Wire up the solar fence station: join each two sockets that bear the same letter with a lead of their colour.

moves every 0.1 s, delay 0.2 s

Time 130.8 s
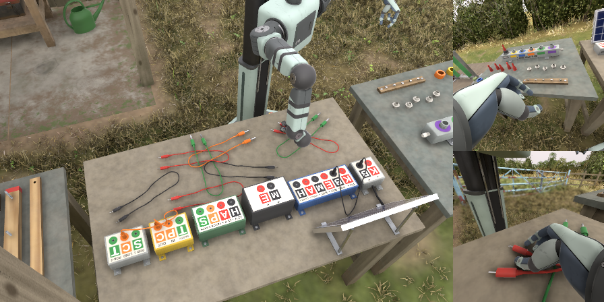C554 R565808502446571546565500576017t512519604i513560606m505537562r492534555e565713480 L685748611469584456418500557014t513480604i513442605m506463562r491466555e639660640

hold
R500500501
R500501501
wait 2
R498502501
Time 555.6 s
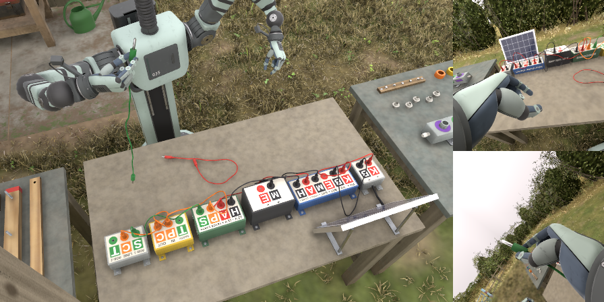C554 R438645420563470572575500434004t515527605i513550606m505538552r491536547e345697449 L543747529459584465436500577014t513479604i513442605m505463562r492466556e508662559

hold
hold
hold
hold
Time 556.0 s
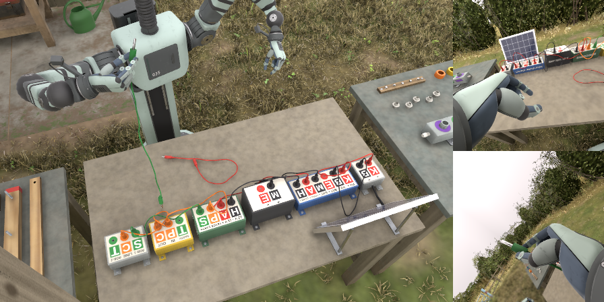C554 R438645420563470572575500434004t515527605i513550606m505538552r491536547e345696449 L543747529459584465436500577014t513479604i513442605m505463562r492466556e508662559

hold
hold
hold
Rt499514495
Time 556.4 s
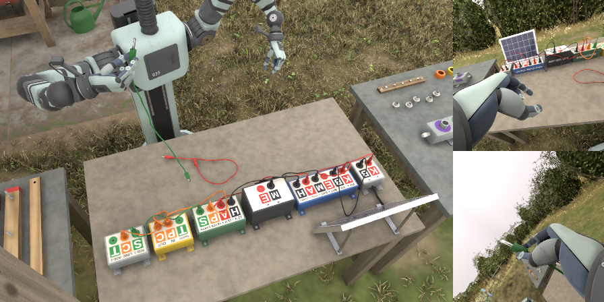C554 R438645420563470572575500434004t515527605i513550606m505538552r491536547e345696449 L543747529459584465436500577014t513479604i513442605m505463562r492466556e508662559

hold
hold
hold
hold
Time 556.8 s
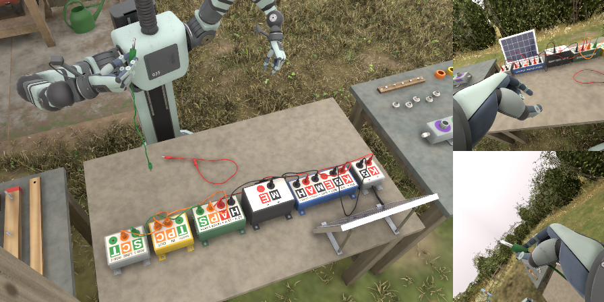C554 R438645420563470572575500434004t513527605i513550606m505538552r491536547e345697449 L543747529459584465436500577014t513479604i513442605m505463562r492466556e508662559

hold
hold
hold
hold
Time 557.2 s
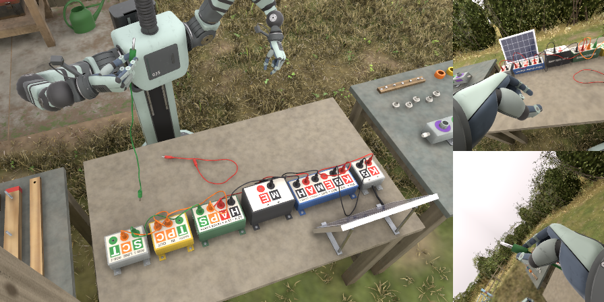C554 R438645420563470572575500434004t513527605i513550606m505538552r491536547e345696449 L543747529459584465436500577014t513479604i513442605m505463562r492466556e508662559

hold
hold
hold
hold
